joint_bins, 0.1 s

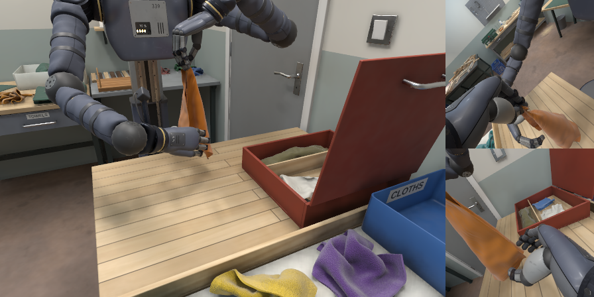R joints 47 13 -48 53 109 -86 -22, 478 11 972, -80 37 -47, 42 91 0, 47, tips 15 16 124, 21 78 126, 4 78 125, -13 78 121, -28 80 109. L joints 71 35 -58 108 104 -78 -32, 428 30 1166, -2 -9 -100, 20 98 -9, 0, tips 11 -46 123, 23 -50 126, 4 -51 128, -12 -47 122, -28 -49 109. Torso joints 809. Base. Camera 1165 -195 1304, -81 37 -46, 41 91 1

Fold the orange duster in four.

128 128 128 128 128 128 128 96 128 128 128 128 128 128 128 128 128 128 128 128 128 128 128 128 128 128 128 128 128 128 0 128 128 128 128 128 128 128 128 128 128 128 128 128 128 128 128 128 128 128
